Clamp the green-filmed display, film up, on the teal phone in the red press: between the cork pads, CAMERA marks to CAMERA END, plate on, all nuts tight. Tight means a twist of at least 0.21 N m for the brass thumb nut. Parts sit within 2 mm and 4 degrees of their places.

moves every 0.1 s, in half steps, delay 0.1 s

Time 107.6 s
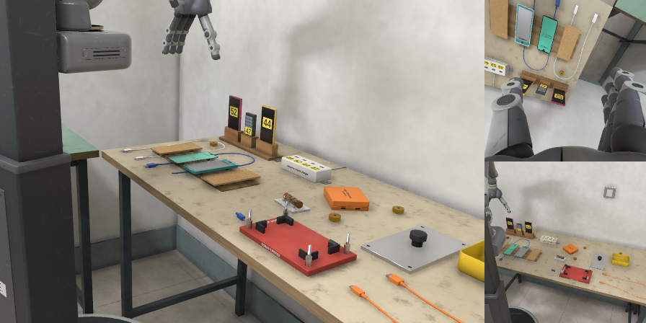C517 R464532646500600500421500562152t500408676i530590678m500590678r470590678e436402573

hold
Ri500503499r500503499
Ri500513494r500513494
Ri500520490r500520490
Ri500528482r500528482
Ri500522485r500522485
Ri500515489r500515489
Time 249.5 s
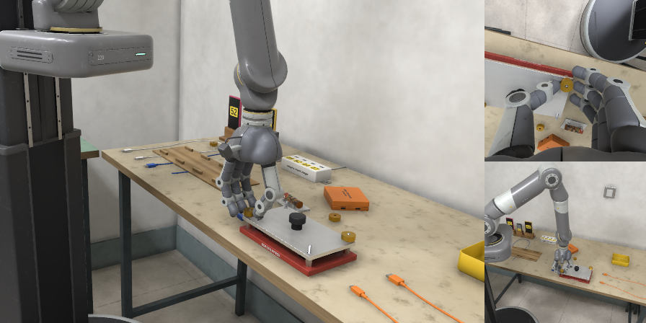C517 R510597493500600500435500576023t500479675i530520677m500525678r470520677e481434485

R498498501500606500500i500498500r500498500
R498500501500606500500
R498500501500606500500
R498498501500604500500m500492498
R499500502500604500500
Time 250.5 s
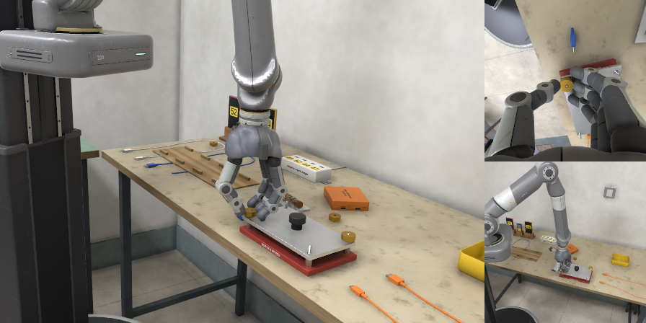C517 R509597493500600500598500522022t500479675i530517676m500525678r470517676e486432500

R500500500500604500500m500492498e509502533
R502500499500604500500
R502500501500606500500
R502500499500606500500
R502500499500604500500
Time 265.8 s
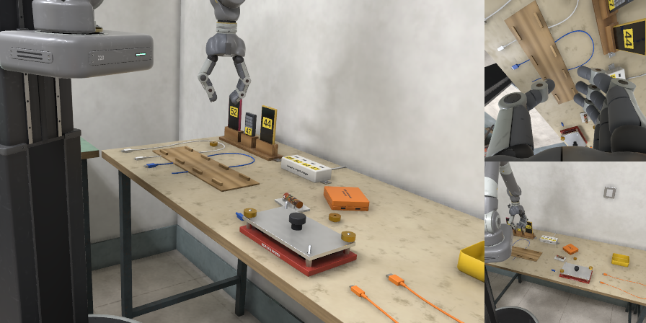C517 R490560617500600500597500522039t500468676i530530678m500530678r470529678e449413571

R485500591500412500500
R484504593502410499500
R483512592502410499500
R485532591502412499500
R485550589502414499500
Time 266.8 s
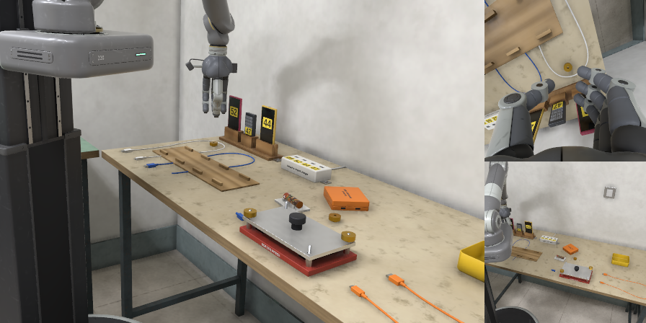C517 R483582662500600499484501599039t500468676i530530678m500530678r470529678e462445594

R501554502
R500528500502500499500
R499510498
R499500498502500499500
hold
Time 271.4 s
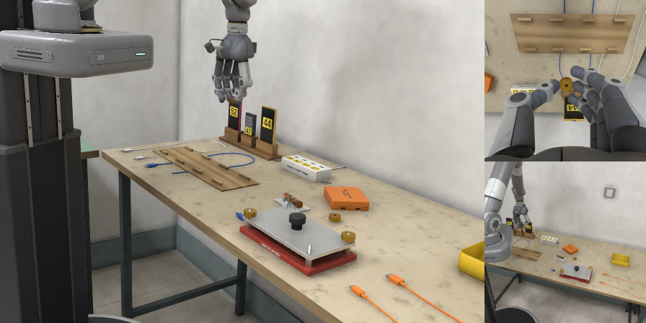C517 R499560609500600500444500583023t500478675i530518677m500524679r470517677e466416555

R538500386498476501500e508486431
R536500387500476500500e506488432
R535500385500478500500
R535500385498478501500
R536500387498478501500
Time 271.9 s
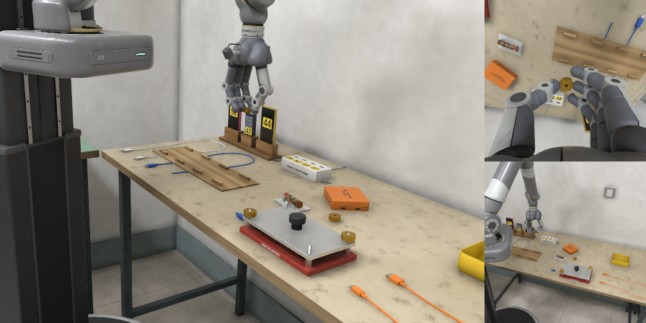C517 R509560577500600501427500569022t500478675i530518677m500524679r470517677e468412536

R538500386498476501500
R538500386500476500500
R536500387500478500500
R536502387499478498500
R536506389498476499500
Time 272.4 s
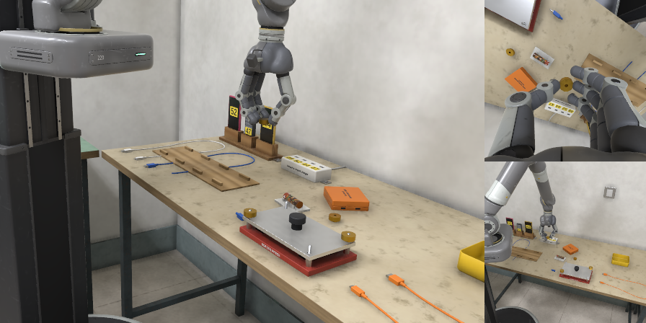C517 R519560545500600501414499551022t500478675i530518677m500524679r470517677e468411516

R536516389498478501500
R535532391500478500500i500499500m500490497r500499500
R532552402500480500500
R527572416499484498500
R522586436498486499500
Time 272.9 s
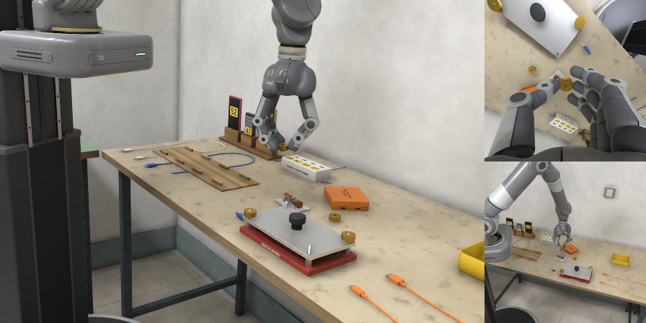C517 R528569516499600501405499532022t500478675i530517677m500524679r470516677e472419497

R514590459
R506582478499496498500e546552500
R502562491499498498500e535540507
R500540500
hold
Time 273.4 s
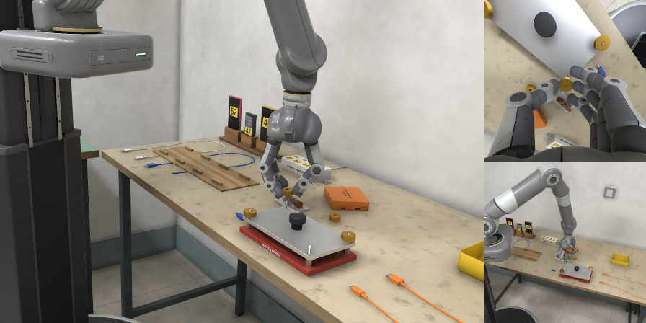C517 R531590507499600501403499526022t500478675i530517677m500524679r470516677e484434492

R500502500
hold
hold
R499504502
R499508502
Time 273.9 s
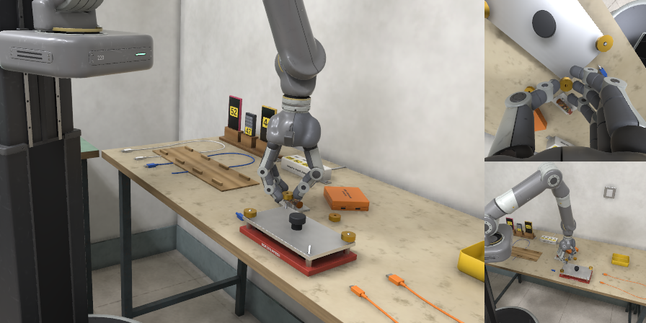C517 R531592507500600500403500526022t500478675i530517677m500524679r470516677e486436492

R499508502
R500506500
R500506500
R500504500
hold
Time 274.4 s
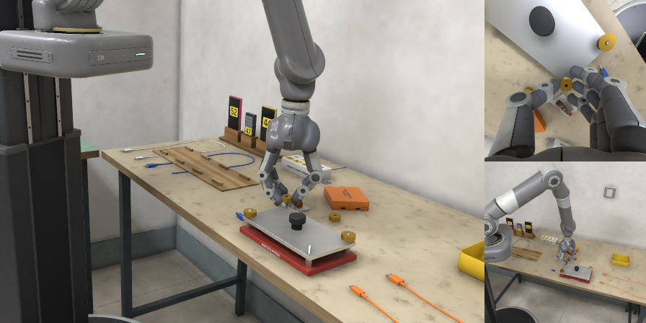C517 R531594508500600500403500526022t500478675i530517677m500524679r470516677e487437493

hold
R500504500t500506498i500499499m500489496
R500510500t500507498r500499499
R500512500
R500510500500508500500
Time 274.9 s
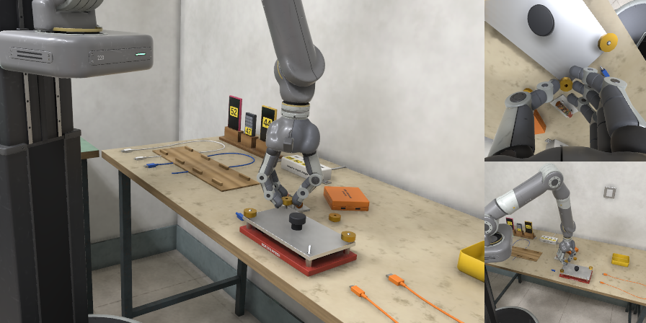C517 R531595508500600500403500526022t500478675i530516676m500523678r470515677e488438493

R498506501500544500500
R498502501500584500500t500508498
R498502499500604500500
R498502499500608500500
R498502501500608500500
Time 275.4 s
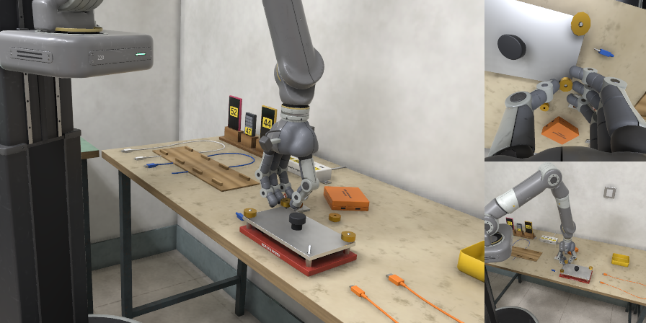C517 R531596507500600500438500578022t500477676i530516676m500523678r470515676e489438498

R498502501500608500500
R498502501500606500500e508496545
R498502501501606502500
R498502501501606502500
R498502501500608500500
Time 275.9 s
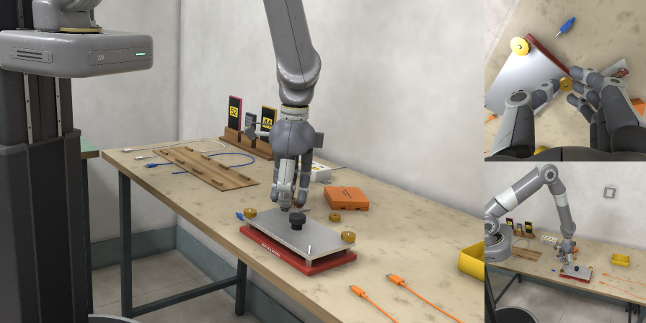C517 R530596507500600500535500594022t500478676i530516676m500523678r470515676e491436509

R497502503500608500500
R499502502500608500500
R499502502500606500500
R499502502500606500500
R499502502501608502500
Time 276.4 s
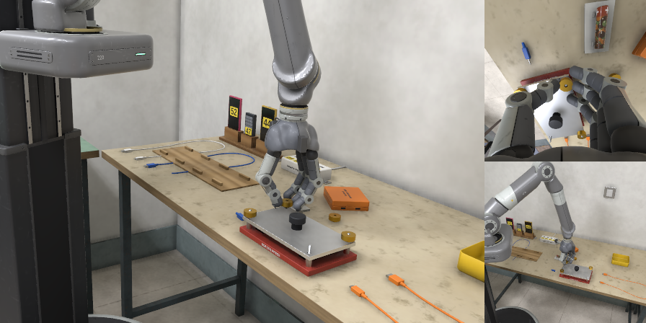C517 R530596507500600500598499520022t500478676i530516676m500523678r470515676e492436518

R499502502501608502500e506510554
R499502502500606500500
R501502502498606501500
R501502502500608500500
R501502502500608500500
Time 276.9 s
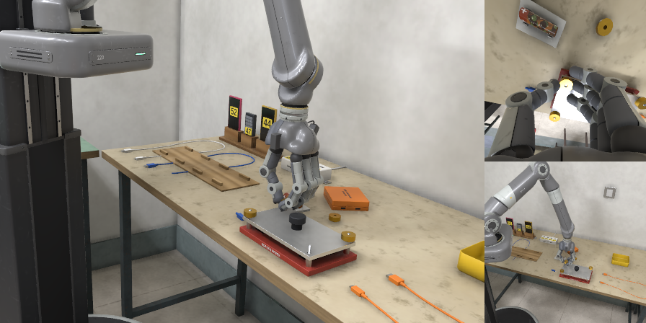C517 R530596508500600500568500427022t500478676i530516676m500523678r470515676e494439532

R501502502500606500500
R501502502500606500500
R501502502500608500500
R502502499500608500500
R502502499500608500500e498534561
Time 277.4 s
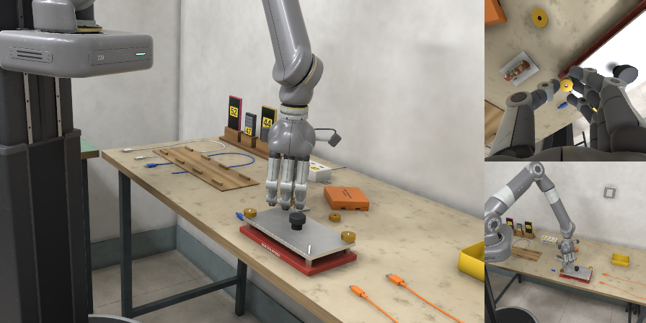C517 R530596508500600500473500404022t500478676i530516676m500523678r470515676e494443546

R500502500500606500500
R500502500500606500500
R500502500500606500500
R499502498500608500500
R499502498501608502500
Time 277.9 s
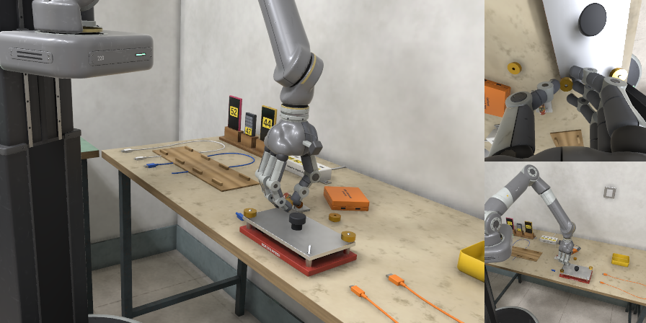C517 R531596508500600500404500473022t500478676i530516676m500523678r470515676e493452560

R499502498501608502500
R498502499500606500500
R498502501500604500500e493542541
R498502499500598500500
R498502501500562500500
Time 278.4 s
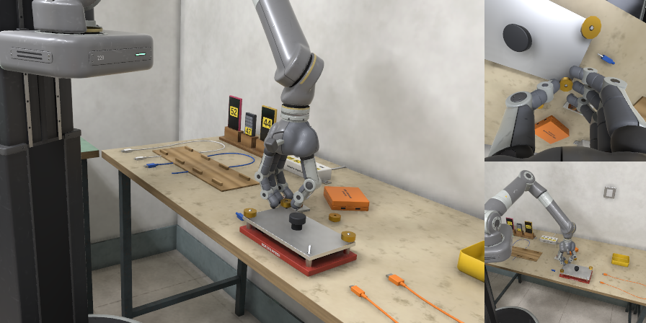C517 R531596507500600500426500567022t500478676i530516676m500523678r470515676e492462571

R498502501500522500500
R498502501500504500500
hold
Rt500506498m500492498
R500502500500494500500t500502499m500497499
R500502500500486500500t500499500i500501500m500501500r500501500
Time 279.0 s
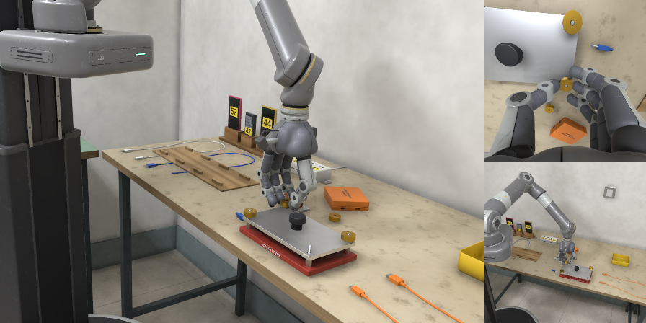C517 R531596507500600500440500580022t500478676i530516676m500523678r470515676e491465573

R500502500500470500500t500498500i500502500m500502500r500502500
R500502500500452500500t500497500i500504500m500503500r500504500
R500500500500430500500t500496500i500505500m500504500r500505500
R501498502500408500500t500492500i500509501m500507500r500510501
R501498502500400500500t500494499i500508501m500504500r500509501
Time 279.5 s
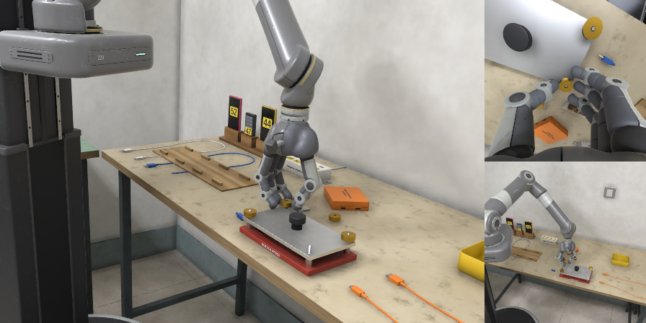C517 R531597508500600500414500552029t500475676i530519676m500527678r470518676e492461570

R501500502500398500500i500507501m500501500r500508501
R500500500500398500500t500499500i500504501m500498500
R500498500500400500500r500503501
R499498502500400500500
R499500502500398500500e502472462
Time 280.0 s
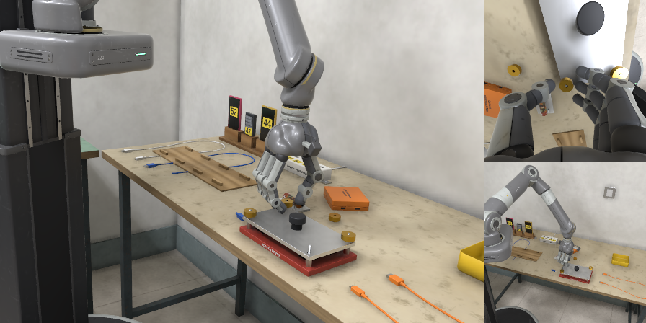C517 R531597508500600500409500458037t500469676i530528678m500529678r470528677e494452559

R498500501500398500500i500501500
R498500501500398500500
R498498499500400500500
R498498499500400500500
R498500501500398500500
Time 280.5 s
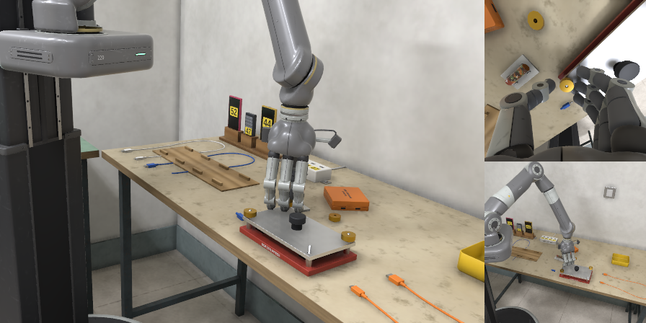C517 R530597508500600500485500401036t500469676i530528678m500529678r470529678e494444547

R498500501501398502500
R498500499501398502500
R498500499502400499500
R498500499502400499500
R499500496500400500500e498492461
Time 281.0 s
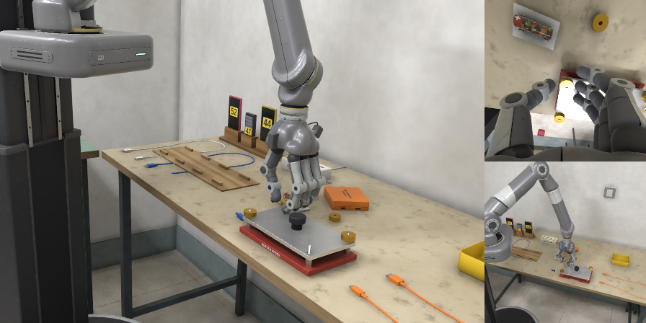C517 R530597508500600500574500433036t500469676i530529678m500529678r470529678e494439532

R499498498500400500500
R500498500500400500500
R499500498500400500500
R499502498501398502500
R501500498500398500500
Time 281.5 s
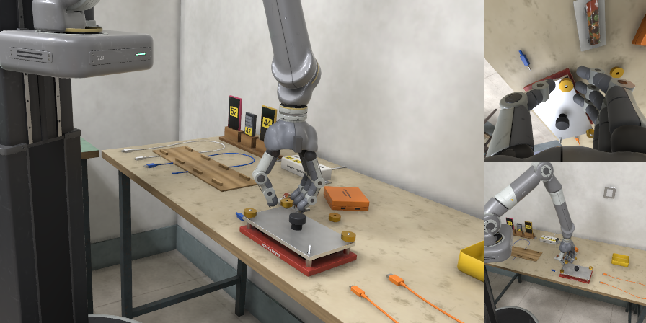C517 R530597508500600500597500524036t500469676i530529678m500529678r470529678e493437521

R501500498500400500500
R499500498500400500500
R500500500500400500500
R500500500500400500500
R502500499500400500500e496504470
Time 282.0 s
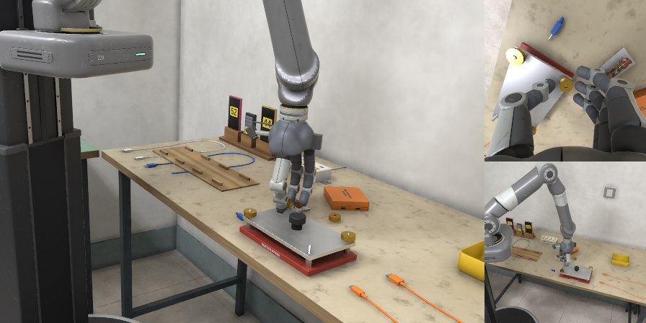C517 R530597507500600500533500594036t500469676i530529678m500529678r470529678e491436510

R502500499500400500500
R502500501500398500500
R500500500500400500500
R500500500500400500500
R502500501500400500500
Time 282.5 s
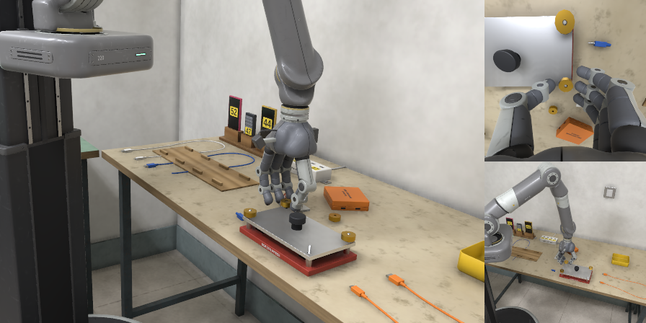C517 R530597507500600500440500580036t500469676i530529678m500529678r470529678e490438500

R502498501500404500500
R500498500500438500500
R500500500500478500500
Re502500506
hold
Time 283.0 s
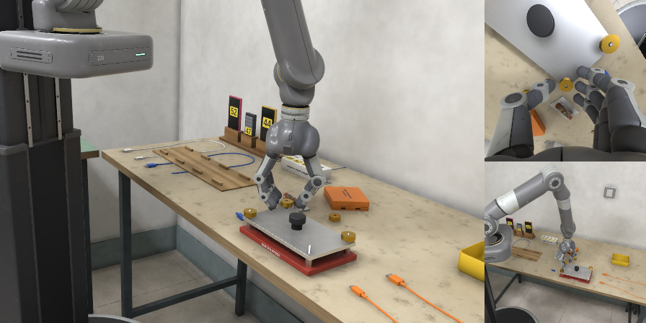C517 R531596508500600500403500525036t500469676i530529678m500529678r470529678e488439493

hold
Rt500504500i500497500m500497500r500497500
Rt500513500i500489500m500488500r500489500
Ri500489500r500488500
Rt500501499i500497500m500497500r500497500
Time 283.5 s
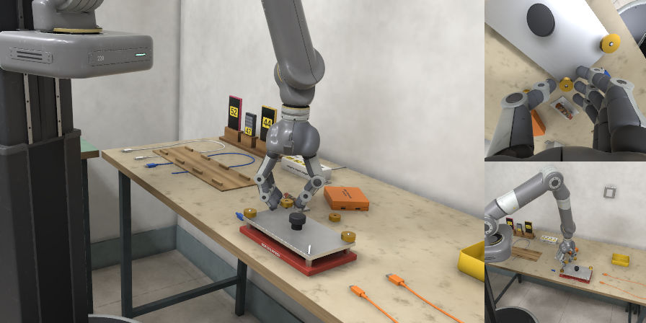C517 R531597508500600500403500526030t500472676i530526678m500526678r470526678e488439494

R500500500t500500498i500504499m500500498r500503499
Rt500503497i500503499m500498498r500503499
R500500500500506500500t500507497i500500499m500496498r500500499
R499500498500542500500
R499500498500582500500t500507498i500497500m500494499r500497500
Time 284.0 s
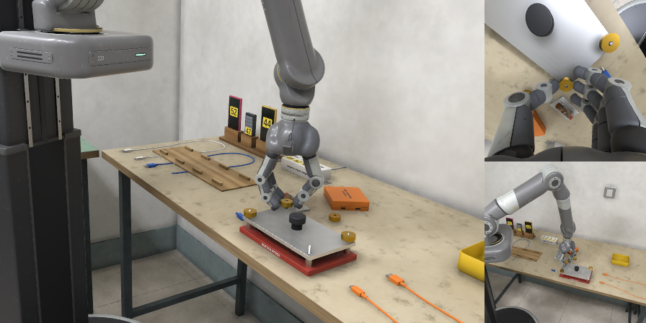C517 R531597508500600500404500528024t500477675i530523677m500524678r470522677e488439494

R498500499500602500500
R498500499500606500500i500498500
R498498499500604500500t500507498i500498499m500493498r500498499
R496500501500604500500e508492544
R496500501500606500500
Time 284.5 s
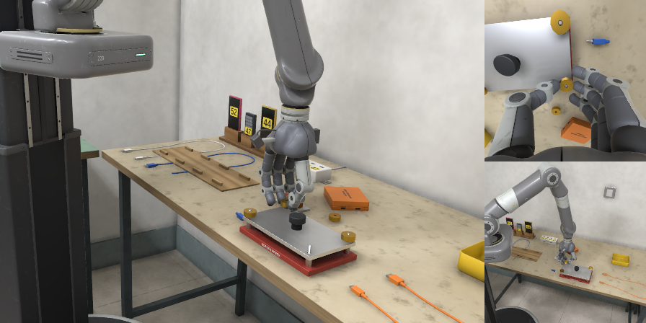C517 R531597507500600500463500593023t500478675i530520677m500524678r470519677e490437502

R496500501500606500500i500499500
R496500501500604500500
R497500503501604502500
R499500502501606502500
R499500502500606500500m500492498
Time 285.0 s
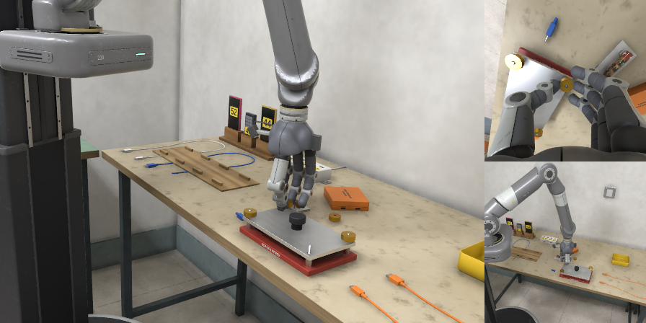C517 R530597507500600500560500580023t500478675i530518676m500524678r470518676e492436512

R499500502500604500500
R499500504500604500500e505504548
R499500504500604500500
R501500504500604500500
R501500502500606500500
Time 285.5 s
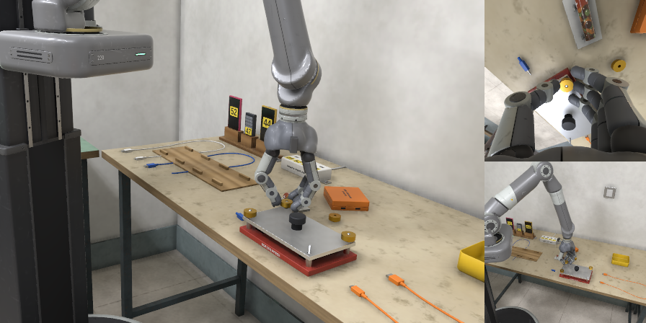C517 R530597508500600500600500490023t500478675i530518676m500524678r470518676e493437524

R501500502500606500500
R501500504501604502500
R502500501501604502500
R502500501500606500500
R502500501498606501500
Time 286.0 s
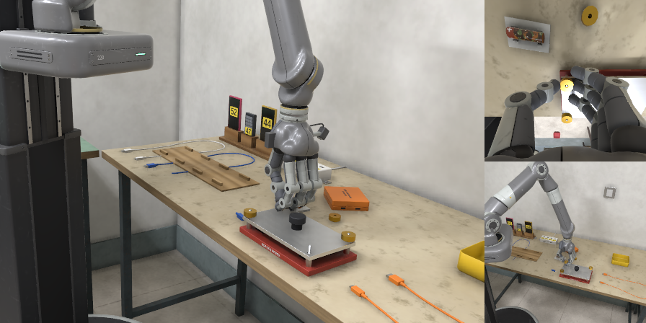C517 R530597508500600501544501410022t500479675i530518676m500525678r470518676e494440537

R502500499498604501500e500528562
R502500499500604500500
R502500499500606500500
R501500498500606500500
R499500498500604500500
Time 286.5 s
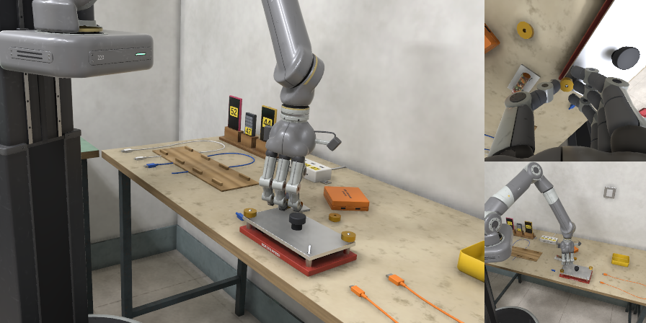C517 R531597508500600500446500416022t500479675i530518676m500525678r470518676e494447553

R499500498500606500500
R499500498498606501500e495538549
R499500498498606501500m500491497
R498500499500606500500
R498502499500606500500
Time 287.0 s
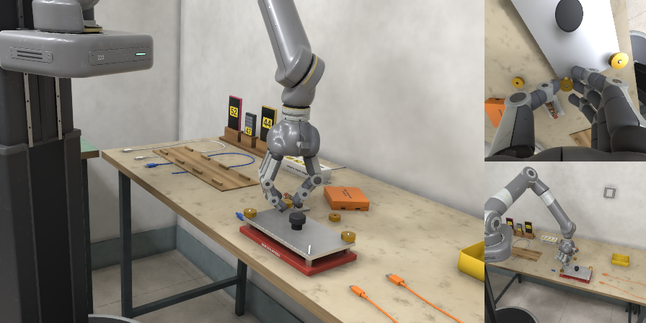C517 R531597508500600500400500502022t500479675i530518676m500524678r470518676e493457565

R498500499500604500500t500506498
R498500499500598500500e492536533
R498502499500566500500
R498500501500524500500
hold
